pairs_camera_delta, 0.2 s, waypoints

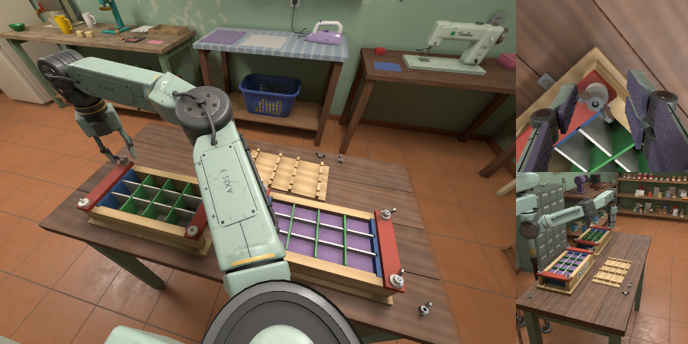R -418 -56 627, 0 68 73, 84 -40 37, 45. Base. Camera 548, 0 -68 -74

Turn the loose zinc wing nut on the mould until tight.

position x=+5 y=-18 z=+16 rotation rx=+0.5 ry=-3.7 rz=-4.0 grip=-1 | base forward=+0 left=+0 turn_left=+0.0
